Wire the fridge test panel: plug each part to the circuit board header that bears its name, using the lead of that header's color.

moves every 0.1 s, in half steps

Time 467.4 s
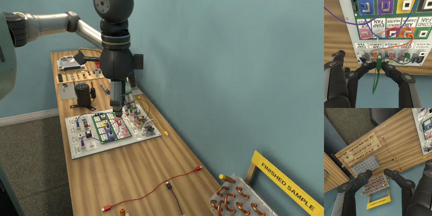C532 R480570366499600500500500600026t500477645i523603629m500521647r477603629e420488319 L463659514522598502472504596006t500515644i523418644m500491644r477423645e387556543

L464502537504548476500t500477488m500532479
L464502537504550476500t500473485i500501500m500537474
L464504537502550477500i500502500r500501500
L465504539498550476500t500479489i500503501m500530481r500502501
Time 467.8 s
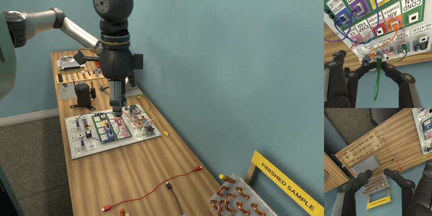C532 R480570366499600500500500600026t500477645i523603629m500521647r477603629e420488319 L456660522537593494509504600006t500515643i523420644m500491644r477423646e367553547

L467506540497548477500t500480490i500504501m500529482e438490498
L464508543497550477500i500502501e452494498
L465508542494550477500r500499499e469498495
L465510542491550480500t500482492m500526485
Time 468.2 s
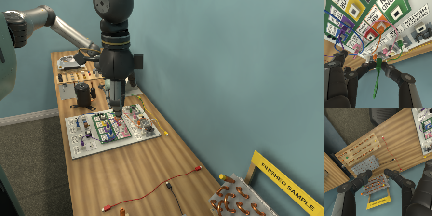C532 R480570366499600500500500600026t500477645i523603629m500521647r477603629e420488319 L449662531546585475544503590006t500515644i523423645m500491644r477424646e356552547

L465512542491550480500
L465518542491550483500
L467520540490550487500
L467526540493552493500t500479490i500499500m500529482r500499500
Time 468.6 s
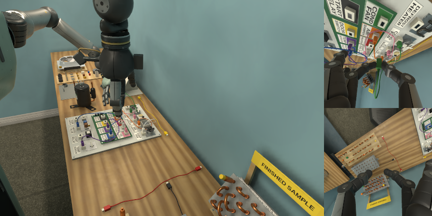C532 R480570366499600500500500600026t500477645i523603629m500521647r477603629e420488319 L441666540542578452574501567006t500515644i523423645m500491644r477423645e361553547

L467530540499550496500t500475486m500534476
L471538533500538497500t500471483m500539471
L475544526500524500500t500467479m500543464
L482540516500512500500t500468480i500501500r500501500
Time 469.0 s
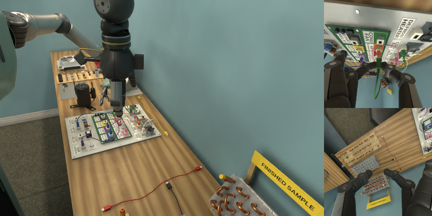C532 R480570366499600500499500600026t500477645i523603629m500521647r477603629e420488319 L435675548527576441590501543006t500514643i523422645m500491644r477422645e375561545

L492528506t500473484i500503501m500538472r500504502
L494518500t500478489i500504501m500532480r500505502
L496508499t500483492m500526485r500503501
L499502499i500501500r500500499
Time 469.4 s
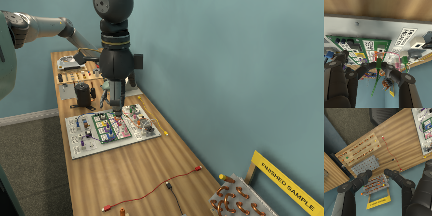C532 R480570366499600500500500600026t500477645i523603629m500521647r477603629e420488318 L434679549526576441591500541006t500515643i523426646m500491644r477426647e378564544

Li500498499r500498499
hold
L497498497i500497499r500497499
hold
hold
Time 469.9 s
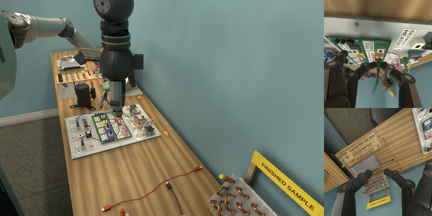C532 R480570366499600500500500600026t500477645i523603629m500521647r477603629e420488319 L434680549526576441591500541006t500515644i523423645m500491644r477423645e378564544

hold
hold
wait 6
L500508497507500504500
L501516499513500507500
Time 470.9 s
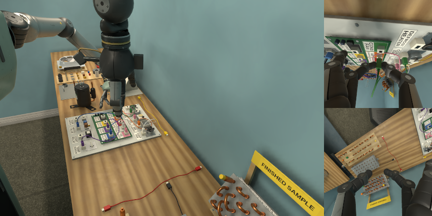C532 R480570366499600500500500600026t500477645i523603629m500521647r477603629e420488319 L434681549526578442591501541006t500515644i523423645m500491644r477423645e378564544

L507516493514500508500
L508512486513500507500
L508506480
L507500482
